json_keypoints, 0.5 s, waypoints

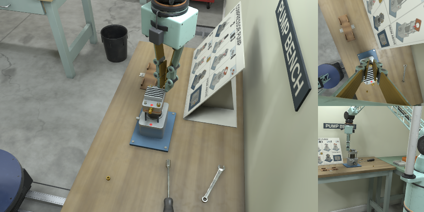R 936 215 187, 0 0 -100, 90 -44 0, 15. Base. Camera 1027 -374 725, -12 67 -74, 98 20 2
{"arm": {"points": [936.3, 215.5, 306.6, 920.7, 223.1, 186.6, 951.8, 207.9, 186.6]}, "base": [0.0, 0.0, 0.000]}

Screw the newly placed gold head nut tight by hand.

{"arm": {"points": [927.8, 216.0, 306.6, 911.6, 210.0, 186.6, 944.2, 221.6, 186.6]}}
